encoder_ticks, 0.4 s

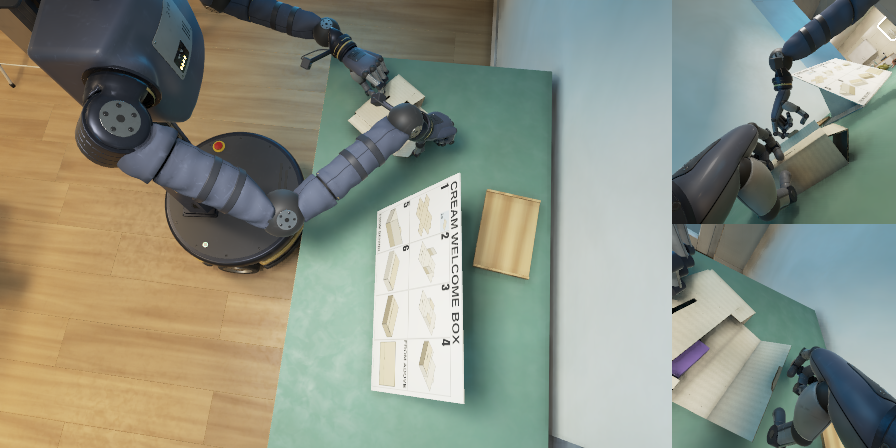R joints 52 16 -56 72 41 -62 -5, 646 -53 58, 8 -18 -98, 70 71 -7, 29, tips 16 16 107, 16 77 108, 6 43 74, -10 40 66, -22 39 60. L joints -2 22 -17 95 109 -27 -91, 517 92 34, 54 -53 -65, -47 46 -76, 7, tips 18 -32 105, 18 -64 107, 7 -44 67, -10 -42 60, -21 -41 54. Torso joints 690. Base. Camera 500 -581 1121, -7 28 -96, 100 5 -5
2638,2230,1412,2868,2512,1338,1992,29,16,16,107,16,77,108,6,43,74,-10,40,66,-22,39,60,2027,2296,1850,3125,3293,1746,1015,7,18,-32,105,18,-64,107,7,-44,67,-10,-42,60,-21,-41,54,690,0,0,2048

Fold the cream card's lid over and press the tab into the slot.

2576,2221,1453,2799,2649,1409,1906,29,16,16,107,16,77,108,6,43,74,-10,40,65,-21,39,60,2028,2292,1851,3117,3293,1744,1009,3,18,-34,105,18,-60,106,7,-44,66,-11,-42,59,-21,-40,54,690,0,0,2048
